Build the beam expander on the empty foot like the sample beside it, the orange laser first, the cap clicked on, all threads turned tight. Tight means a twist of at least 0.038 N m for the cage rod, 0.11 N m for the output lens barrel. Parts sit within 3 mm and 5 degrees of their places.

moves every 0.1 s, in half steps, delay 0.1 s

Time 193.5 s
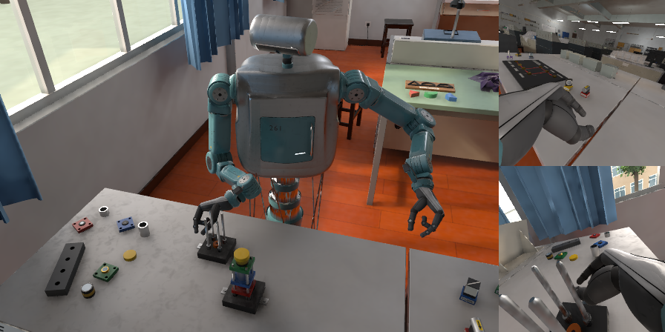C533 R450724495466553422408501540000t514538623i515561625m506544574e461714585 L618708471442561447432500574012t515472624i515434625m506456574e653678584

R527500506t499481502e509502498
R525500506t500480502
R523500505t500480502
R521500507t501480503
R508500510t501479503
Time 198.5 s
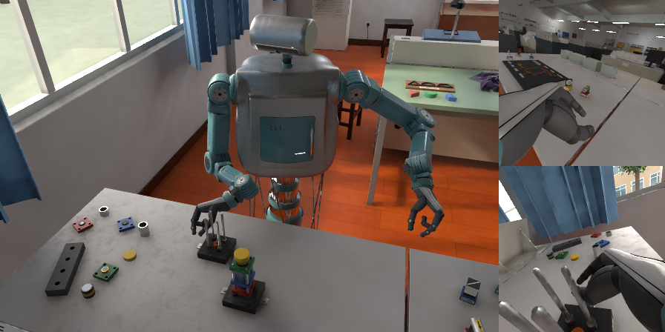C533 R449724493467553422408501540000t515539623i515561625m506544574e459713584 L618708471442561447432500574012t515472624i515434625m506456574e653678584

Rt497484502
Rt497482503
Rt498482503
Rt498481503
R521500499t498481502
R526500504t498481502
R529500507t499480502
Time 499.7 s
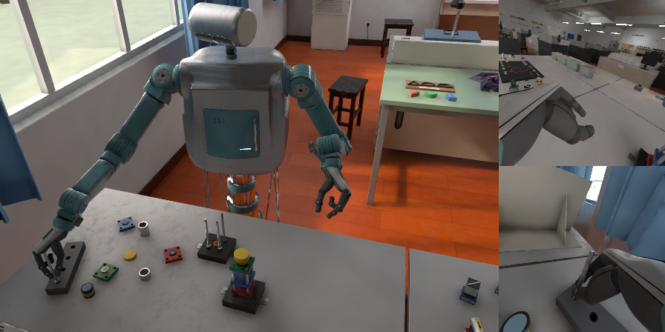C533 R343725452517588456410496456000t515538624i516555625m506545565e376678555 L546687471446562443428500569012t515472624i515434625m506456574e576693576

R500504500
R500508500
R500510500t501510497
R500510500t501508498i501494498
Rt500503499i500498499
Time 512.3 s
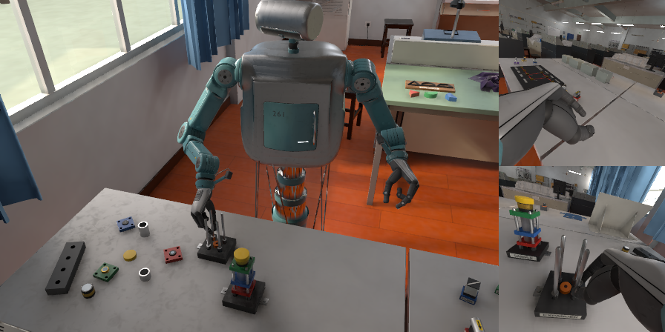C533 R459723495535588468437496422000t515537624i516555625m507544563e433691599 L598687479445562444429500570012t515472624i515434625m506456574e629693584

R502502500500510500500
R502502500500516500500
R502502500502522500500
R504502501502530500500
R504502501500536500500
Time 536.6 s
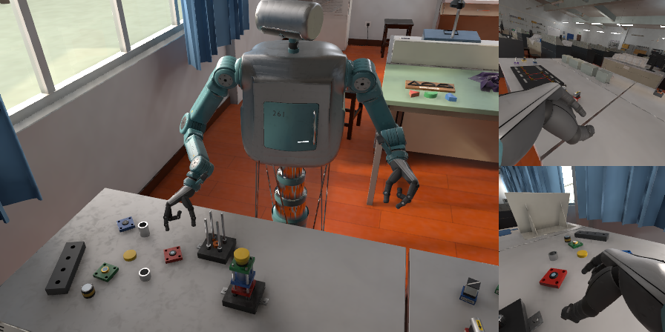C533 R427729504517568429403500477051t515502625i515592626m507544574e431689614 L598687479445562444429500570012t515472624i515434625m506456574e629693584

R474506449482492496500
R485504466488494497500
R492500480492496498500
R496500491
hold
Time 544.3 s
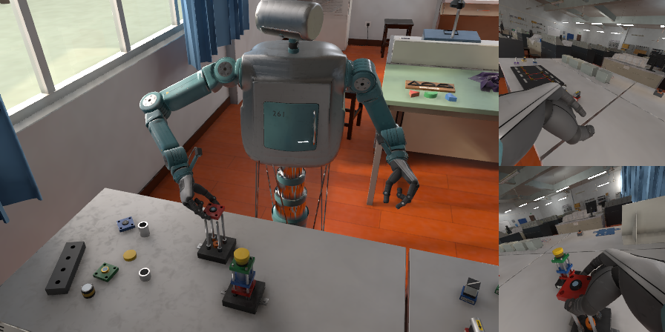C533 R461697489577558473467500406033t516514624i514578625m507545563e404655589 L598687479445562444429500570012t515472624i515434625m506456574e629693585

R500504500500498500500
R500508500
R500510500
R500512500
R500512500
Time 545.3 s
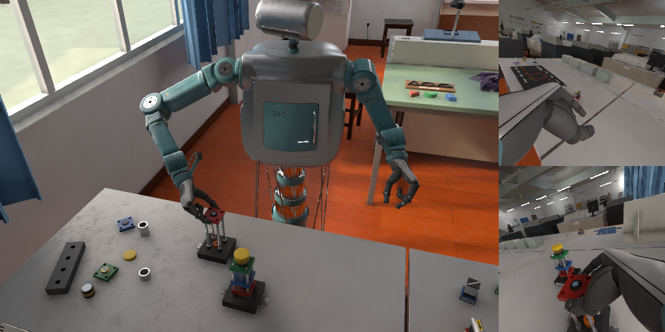C533 R461702489577558474469500405033t515514624i514579625m507545563e405656588 L598687479445562444429500570012t515472624i515434625m506456574e629693585

hold
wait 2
R500506500
R500514500
R500528500
R500542500
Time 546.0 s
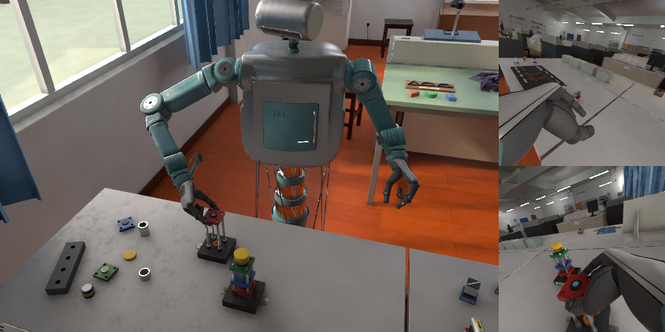C533 R461704489577558474468500405033t515514624i514579625m507545563e405657588 L598687479445562444429500570012t515472624i515434625m506456574e629693585

R500556500
R502564500e505494466
R500568500e505482452
R498564502
R498552502
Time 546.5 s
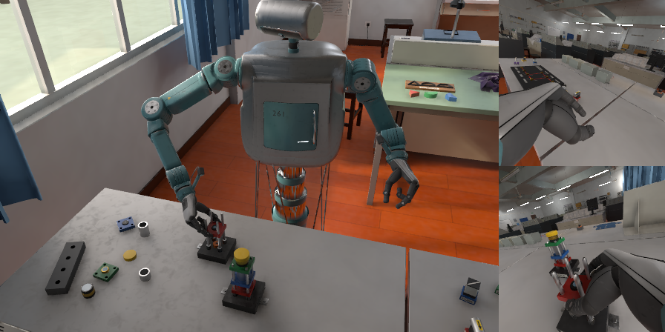C533 R461720488577558474468500405033t515514624i514579625m507545563e407656579 L598687479445562444429500570012t515472624i515434625m506456574e629693585

R500534502
R500522500t501523496i504476495
R500518500
R500514500
R500512502
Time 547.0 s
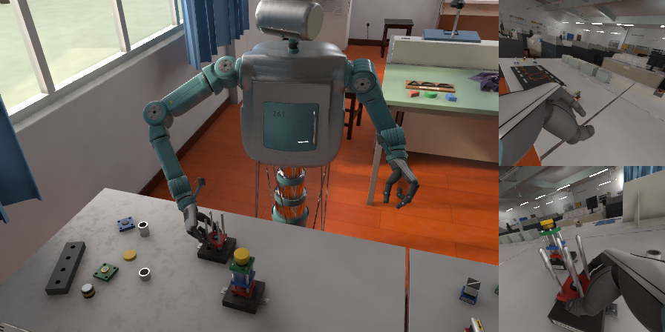C533 R461728488577558474468500405033t514514624i516579625m507545563e409658576 L598687479445562444429500570012t515472624i515434625m506456574e629693584

hold
R500504500
hold
hold
hold
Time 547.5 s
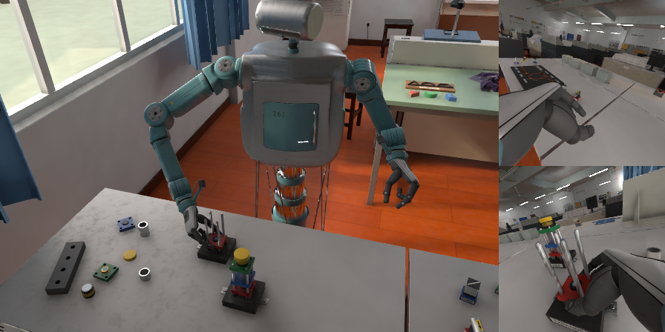C533 R461729488577558474468500405034t515514624i516579625m507545563e410658575 L598687479445562444429500570012t515472624i515434625m506456574e629693584

Rt501513498i501487498
Rt500501500i500499500
Rt500499500i500501500
Rt500498500i500501500
Rt500498500i500501500
Rt500497500i500502500
Rt500493500i500508500m500499504
Rt500492500i500510500m500500506
Ri500507500m500500506
Rt500497500m500500506
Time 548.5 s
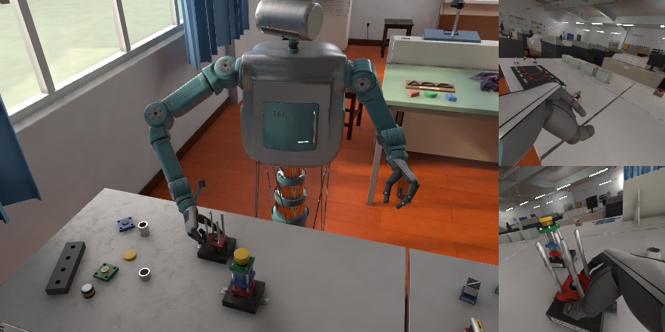C533 R461729489577558474468500405047t515505624i516589626m507544567e410658575 L598687479445562444429500570012t515472624i515434625m506456574e629693584

Rm500499505
Rm500499504
hold
hold
R500498500m500500501
hold
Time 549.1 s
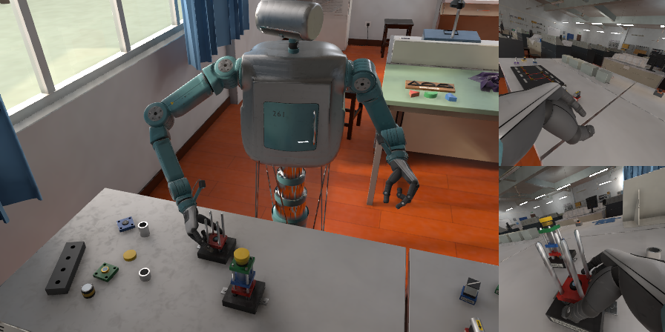C533 R461729488577558474468500405049t515503624i516590626m507543574e410658575 L598687479445562444429500570012t515472624i515434625m506456574e629693584

R498498502
R493496505
R482492506
R469488511
R460484514
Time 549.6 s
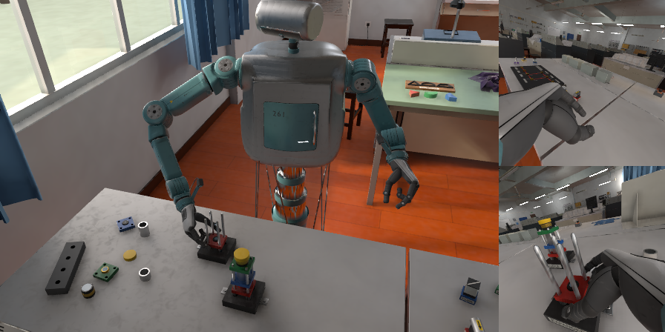C533 R457727490577558474468500405049t515503624i516590626m507543574e408655576 L598687479445562444429500570012t515472624i515434625m506456574e629693584

R456480515
R464484513
R475490509
R487494505
R493498503
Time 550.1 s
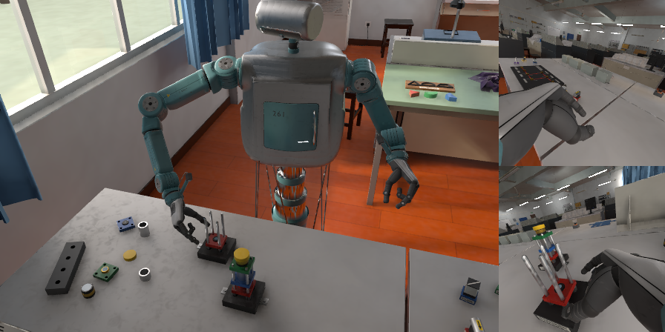C533 R449724493577558474468500405049t515503624i516590626m507543574e405649578 L598687479445562444429500570012t515472624i515434625m506456574e629693584

R498498502
hold
R500500500
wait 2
R494496501
R487490503
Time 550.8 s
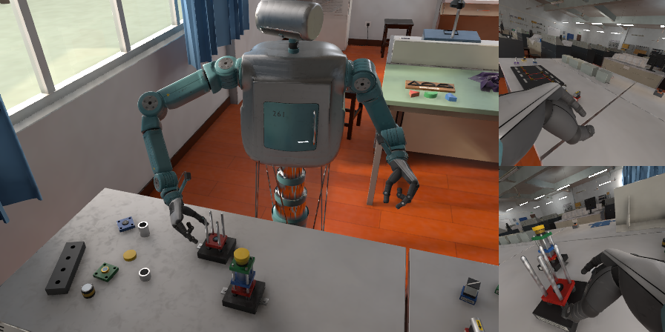C533 R448723493577558474468500405049t515503624i516590626m507543574e405648578 L598687479445562444429500570012t515472624i515434625m506456574e629693584

R474478508
R464468513
R458464515
R460468514
R471476510
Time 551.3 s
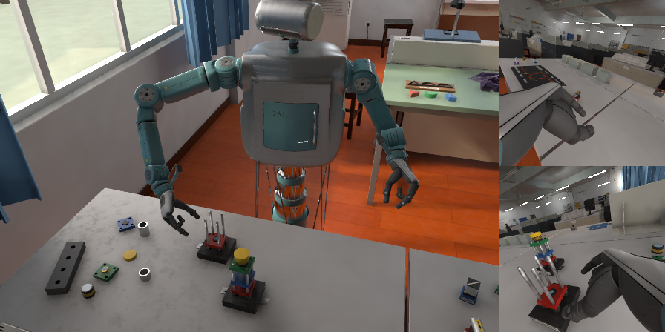C533 R439716496577558474468500405049t515503624i516590626m507543574e402641583 L598687479445562444429500570012t515472624i515434625m506456574e629693584

R482484506
hold
R498496500
R500500500
hold
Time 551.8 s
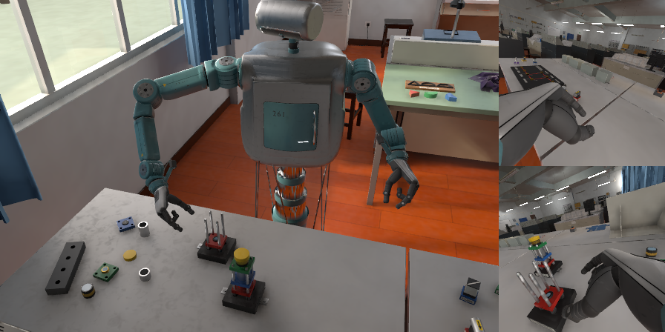C533 R437714497577558474468500405049t515503624i516590626m507543574e401639584 L598687479445562444429500570012t515472624i515434625m506456574e629693584

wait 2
B502497499
B505488495
B510475489
B516463483
B520453478
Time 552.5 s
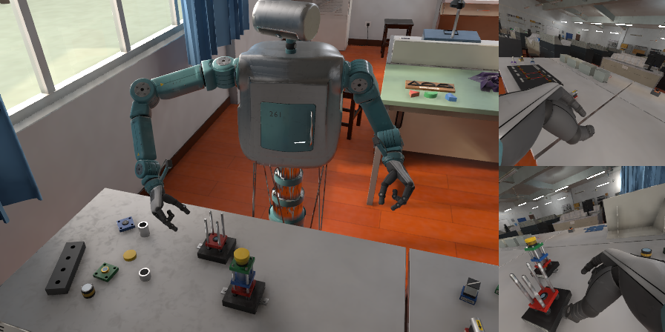C533 R428713497576559472466500406049t515503624i516590626m507543574e390639585 L589687476443561445430500572012t515472624i515434625m506456574e619693579

B522447475
B523444474
B523444474
B522448476
B519455479
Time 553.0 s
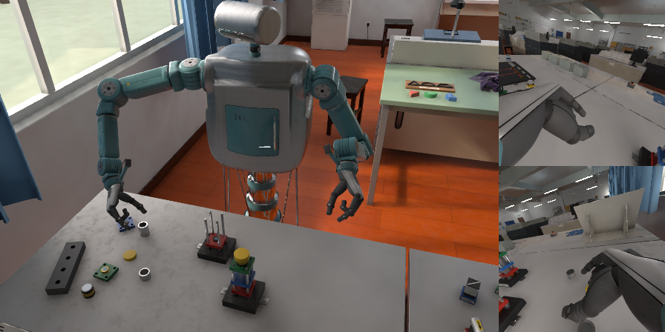C533 R390714501574558466458500409049t515503624i516590626m507543574e364639591 L549687466439562450437500577012t515472624i515434625m506456574e591693567

B515464483
B511476489
B505489495
hold
hold
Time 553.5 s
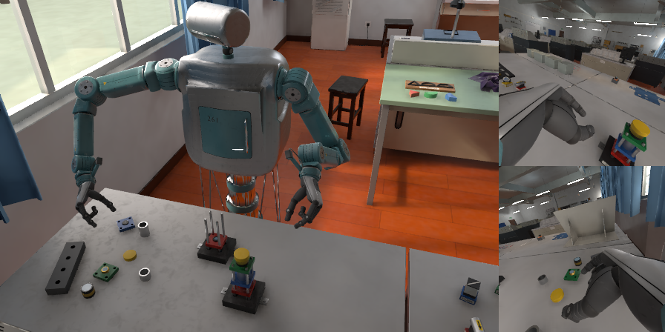C533 R366714504572558462453500412049t515503624i516590626m507543574e345639596 L523687461437562454441500581012t515472624i515434625m506456574e571693560

hold
hold
hold
hold
R508502493t500501500
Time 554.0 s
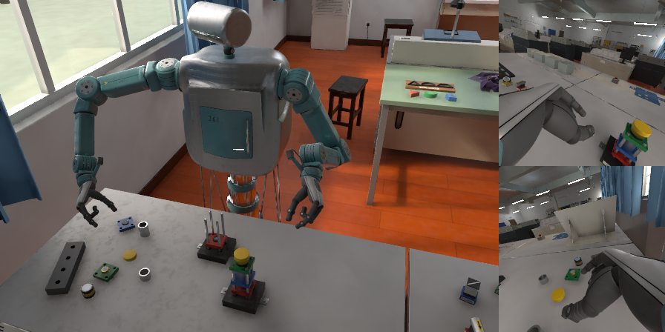C533 R367714504572558462453500412049t515503624i516590626m507543574e346639596 L524687461436562454441500581012t515472624i515434625m506456574e571693560

R514506485t500505500i499494500
R525508469500502498500i499490500
R537508453498504498500t500505500
R551512438498506498500t500505500i500496500
R559514429498508500500i500498500
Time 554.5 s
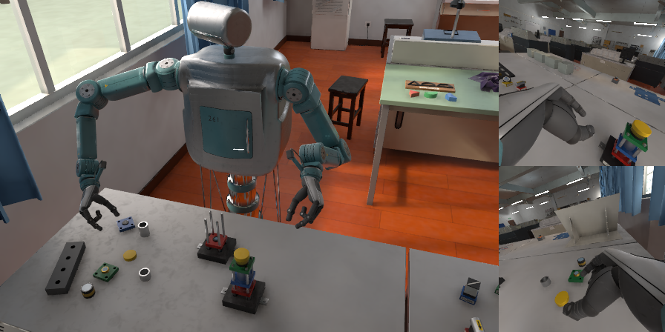C533 R374715496572557461452500412040t515508624i515581626m507543574e347645590 L524687461436562454441500581012t515472624i515434625m506456574e571693560

R564518426498506500500t500504500
R564522426498506498500t500502500i500496500
R560528425498506498500t501509500i501489499m500500498
R555536430498508498500t500501500i500498500m499500500
R546538441i500503500
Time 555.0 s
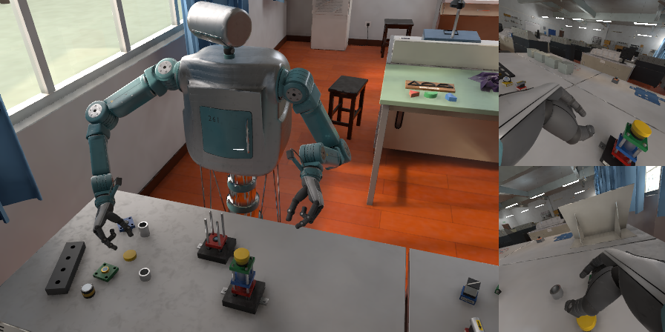C533 R390721477571555456448500415029t515515624i515575625m507544573e359666581 L524687461436562454441500581012t515472624i515434625m506456574e571693560

R537538453498506500500t500497500m500500501
R524524464498504500500
R515518481
R507506489
R503504497500502500500
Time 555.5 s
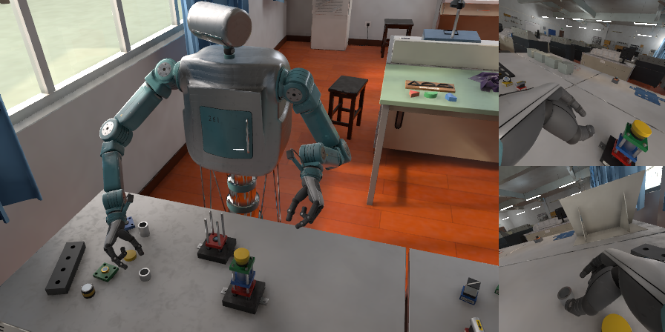C533 R398728467570554454445500417034t515513624i515580626m506543574e367674575 L524687461436562454441500581012t515472624i515434625m506456574e571693560

hold
hold
hold
hold
R505504497
R512510492
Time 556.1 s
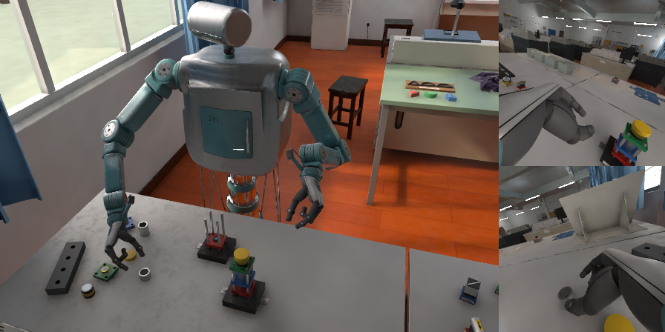C533 R398729467570554453444500417034t515513624i515580626m506543574e368675575 L524687461436562454441500581012t515472624i515434625m506456574e571693560

R519518488
R522524484
R520520486
R515514487
R514514491
